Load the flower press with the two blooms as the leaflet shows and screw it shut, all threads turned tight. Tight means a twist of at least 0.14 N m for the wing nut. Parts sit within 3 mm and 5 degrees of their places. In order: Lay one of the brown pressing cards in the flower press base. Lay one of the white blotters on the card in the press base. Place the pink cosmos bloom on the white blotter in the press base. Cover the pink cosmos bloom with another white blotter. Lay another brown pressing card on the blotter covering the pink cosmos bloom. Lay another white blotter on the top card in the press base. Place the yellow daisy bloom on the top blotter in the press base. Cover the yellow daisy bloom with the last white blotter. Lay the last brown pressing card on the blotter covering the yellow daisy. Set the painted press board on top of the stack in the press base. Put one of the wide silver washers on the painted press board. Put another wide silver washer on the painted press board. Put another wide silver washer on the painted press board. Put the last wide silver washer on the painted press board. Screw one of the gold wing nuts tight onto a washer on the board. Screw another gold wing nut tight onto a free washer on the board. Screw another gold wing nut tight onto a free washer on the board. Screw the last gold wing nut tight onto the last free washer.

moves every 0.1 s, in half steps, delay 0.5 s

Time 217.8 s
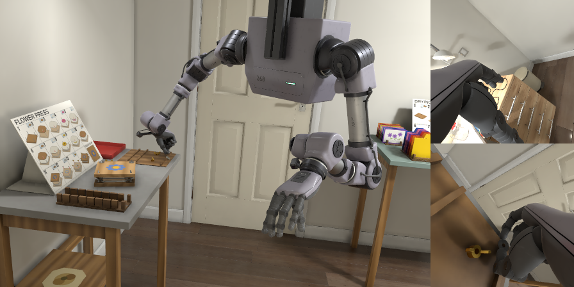C516 R450654721540591494514500599006t516534609i523566609m505543574r489540566l473537560e482547697 L545610459495596471576522561096t515512623i526395624m505394625r484394622l460398603e617602540

Rt500501499i500497499
Rm500500497r500500497
Rm500500497r500500497l500500498
Rm500500497
Ri500497499m500500497r500501497l500501498
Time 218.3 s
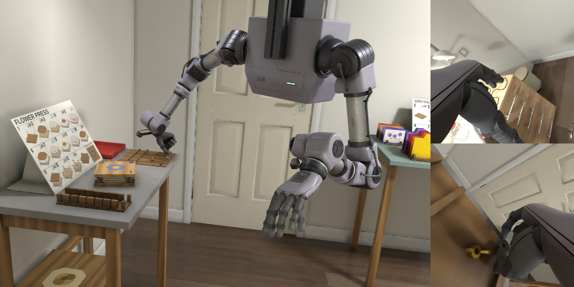C516 R450654721540591495514500599005t516534609i523566609m505543574r489540566l473537560e482546697 L545610459495596471576522561096t515512623i526395624m505394625r484394622l460398603e617602540

Rt500501499m500500497l500501498
R501498498r500501498
R501494498t501502499i500496499m500501498r500501498l500501498
R497488495500498500500t500501500m500501498
R494482490498496501500t500502500
R489474459507490506500r500500499l500501499
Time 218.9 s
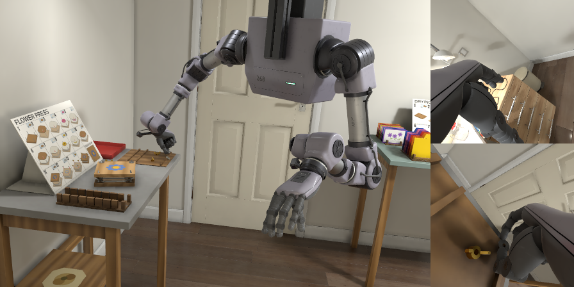C516 R450654721540591495514500599004t516535608i523565609m505544569r489541561l473538555e482547697 L545610459495596471576522561096t515512623i526395624m505394625r484394622l460398603e617602540

R479468411521482514500
R468472377523472515500t501503499
R457482365516460509500i500497499
R447492369504450499500
R440496367496442491500
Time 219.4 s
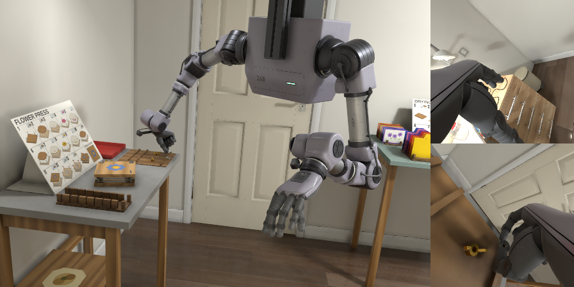C516 R450652720540592495512501599004t516535608i522563609m505545565r488542558l473539553e479541697 L545610459495596471576522561096t515512623i526395624m505394625r484394622l460398603e617602540

R428492365490434485500
R425486369486432482500
R426476373484428483500
R426466373483426485500
R425454375482428489500
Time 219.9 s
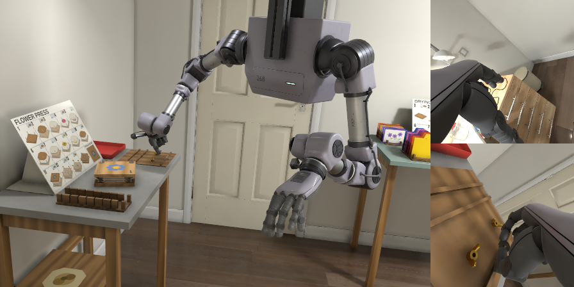C516 R440646693531594517484488598003t516535608i522563609m505545565r488542557l472540552e484551695 L545610459495596471576522561096t515512623i526395624m505394625r484394622l460398603e617602540

R430442381483432495500
R435432390483438501500
R445426401483448508500
R453438408482456512500
R461462418481466515500
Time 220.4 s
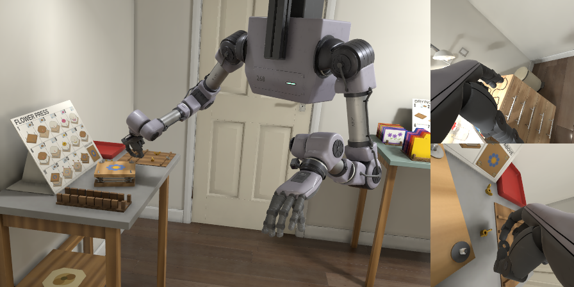C516 R422640660531592525430504571003t516535608i522563609m505545565r488542557l472540552e488576680 L545610459495596471576522561096t515512623i526395624m505394625r484394622l460398603e617602540

R467492426481478517500
R473520434481490517500
R475548441477502514500
R473568447472512511500
R479558463476514506500
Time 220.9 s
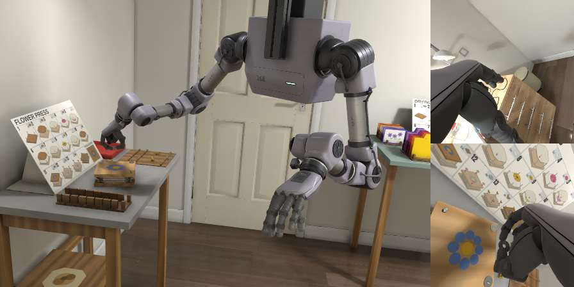C516 R405624632515596524404509526003t516535608i522563609m505545565r488542557l472540552e481579672 L545610459495596471576522561096t515512623i526395624m505394625r484394622l460398603e617602540

R491532481
hold
R499502502499500502500t500502499i500498499r500500501
Ri500499499m500499501r500500502l500499501
Rm500499502l500499502
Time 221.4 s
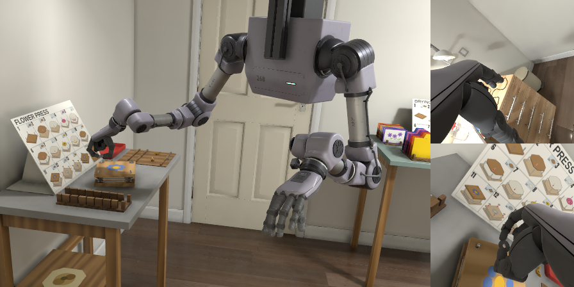C516 R397630614501600506402500518003t516535608i522563609m505545565r488542557l472540552e485589659 L545610459495596471576522561096t515512623i526395624m505394625r484394622l460398603e617602540

Rr500499502
R502506499496500501500m500500502
R504516493491500502500
R505524491486500504500
R503526488486500504500
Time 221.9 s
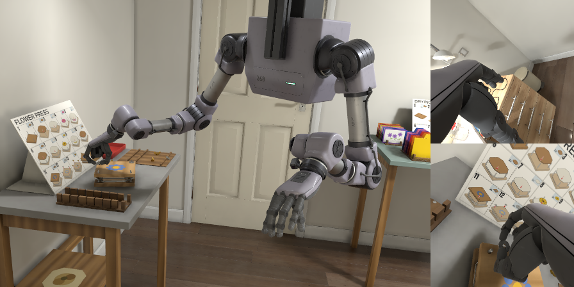C516 R395634612500600500402500522003t515536608i522563609m505544565r488542558l472540552e486591656 L545610459495596471576522561096t515512623i526395624m505394625r484394622l460398603e617602540

R502524492489500503500
R501518496
R500514500
R500512500
R500508500t500501500i500499500
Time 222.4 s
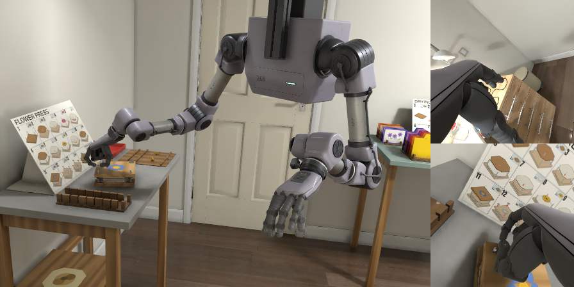C516 R396637610498600495402500522003t515536608i522563609m505544568r488541560l473539554e488591657 L545610459495596471576522561096t515512623i526395624m505394625r484394622l460398603e617602540

Rt500499500i500501500
hold
hold
Rt500498500i500502500
Rt500498500i500502500
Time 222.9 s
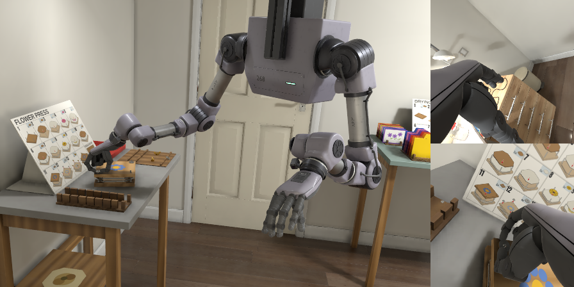C516 R396642609497599490402499522003t515536608i522563609m505544568r488541560l473539554e490592656 L545610459495596471576522561096t515512623i526395624m505394625r484394622l460398603e617602540

Rt500491501i501506500m500500502r500500502l500499502
Rt500490501i500506501m500500504r500499504l500499504
Ri500504500m500500505r500499505
Rt500494500i500501500m500500504l500500503
Rt500496500i500499500m500500503r500500502l500500502
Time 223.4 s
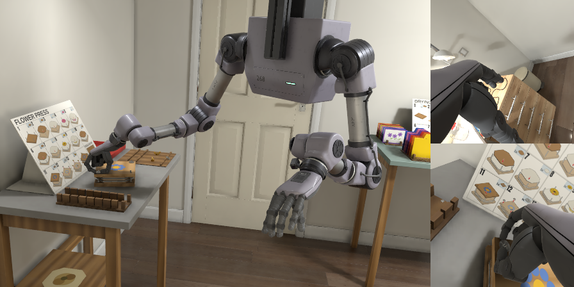C516 R396642609497599490402499522005t515535608i522565609m505544568r488541560l473539554e490593656 L545610459495596471576522561096t515512623i526395624m505394625r484394622l460398603e617602540

Rt500496500r500500501
hold
hold
R500490500
R500478500
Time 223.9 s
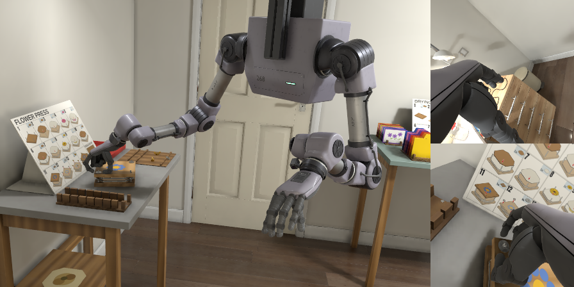C516 R396642609497599490402499522018t515525608i523571609m505544573r489540565l473538558e490593656 L545610459495596471576522561096t515512623i526395624m505394625r484394622l460398603e617602540

R500466500t500501500
R500464500t500502500
R500466500
R500470500
R500482500
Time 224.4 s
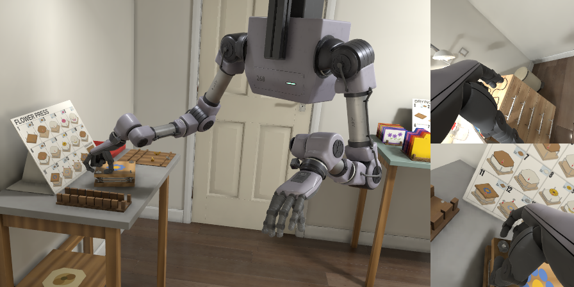C516 R396641609497599490402499522021t515521608i523570610m505544574r489540566l473538559e490592656 L545610459495596471576522561096t515512623i526395624m505394625r484394622l460398603e617602540

hold
hold
R500500500 B499500499
B494501490
B485502474
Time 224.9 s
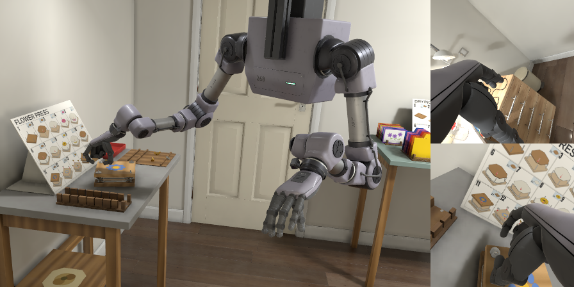C516 R396632609497599490402499522019t515523608i523570610m505544574r489540566l473538559e487589660 L545610459495596471576522561096t515512623i526395624m505394625r484394622l460398603e617602540

B475504456
B467505443
B462506435
B462506435
B466505442
B474504455
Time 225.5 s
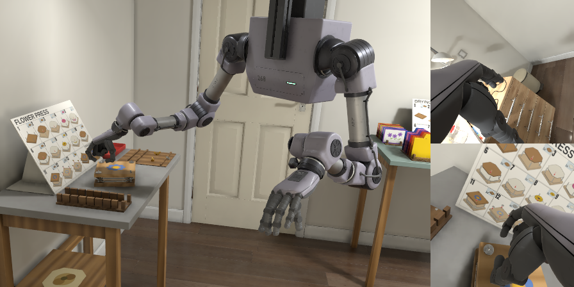C516 R399632615497599490403499525019t515523608i523570610m505544574r489540566l473538559e491589664 L542610461494595471578522558096t515512623i526395624m505394625r484394622l460398603e618602540

B484502472
hold
hold
hold
hold
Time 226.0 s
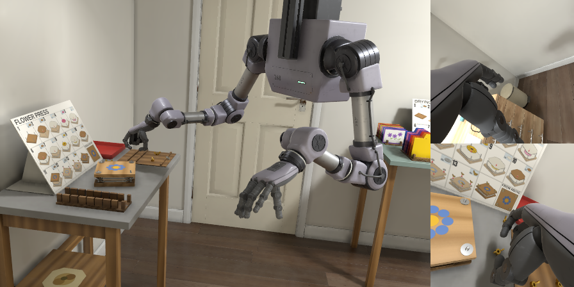C516 R424632661495599491411499545019t515523608i523570610m505544574r489540566l473538559e524589689 L532610479489596473589522540096t515512623i526395624m505394625r484394622l460398603e621602540

hold
hold
hold
R505496505498510501500
R513494514496522501500
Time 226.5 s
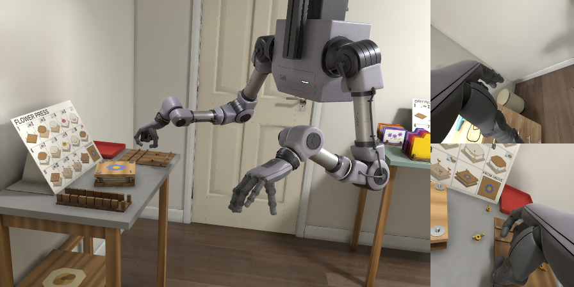C516 R431632670494599491413499549019t515523608i523570610m505544574r489540566l473538559e532589693 L529610483487596473591522536096t515512623i526395624m505394625r484394622l460398603e622602539

R522504527491536502500
R528520535490548506500
R536532543489558509500
R541538547489566511500
R545536554489568516500
